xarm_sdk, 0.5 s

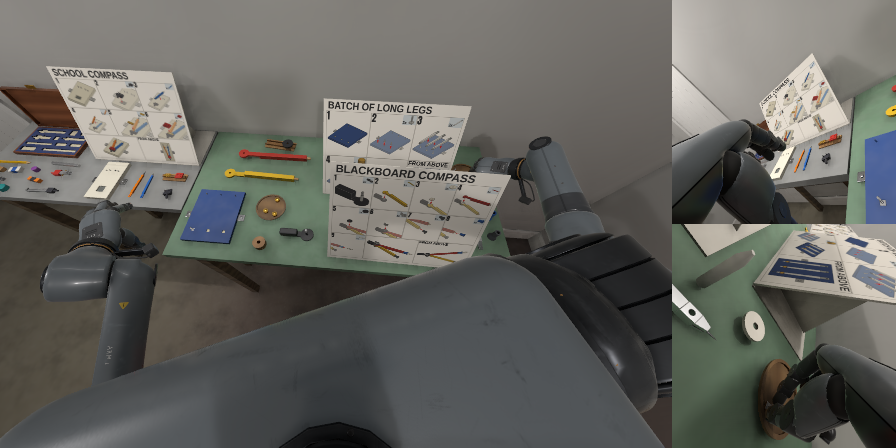R 454 -669 29, 40 -32 -86, 63 78 0, 0, tips 24 41 123, 24 57 123, 6 34 83, -12 31 78. L 499 383 175, 39 15 -91, -89 -19 -42, 96, tips 17 13 122, 29 -106 123, 6 -107 125, -18 -107 121. Base. Head -18 63. Camera 110 -20 675, 44 -14 -89, -31 -95 0
right.set_servo_cartesian([454.4, -668.9, 28.9, -180.0, 31.2, 141.3])
right.set_gripper_position(0)
right.move_thumb(23.9, 40.6, 123.4)
right.move_index(24.5, 57.5, 123.4)
right.move_middle(5.6, 34.3, 83.1)
right.move_ring(-12.0, 30.7, 78.0)
left.set_servo_cartesian([499.2, 383.2, 175.2, -155.2, 3.5, -76.3])
left.set_gripper_position(850)
left.move_thumb(16.9, 12.7, 122.0)
left.move_index(29.1, -106.0, 123.5)
left.move_middle(5.6, -106.9, 124.6)
left.move_ring(-18.0, -107.0, 121.0)
base.move(0.0, 0.0, 0.0)
head.move(-18.1, 62.7)

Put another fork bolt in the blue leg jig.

right.set_servo_cartesian([454.5, -669.0, 31.8, -180.0, 31.2, 141.3])
right.move_thumb(24.4, 42.9, 122.3)
right.move_index(24.5, 55.1, 122.7)
right.move_middle(5.6, 33.6, 83.8)
right.move_ring(-12.0, 30.7, 77.8)
left.set_servo_cartesian([499.2, 383.4, 175.1, -155.2, 3.5, -76.3])
left.move_thumb(16.8, 12.6, 122.0)
left.move_index(29.1, -105.9, 123.5)
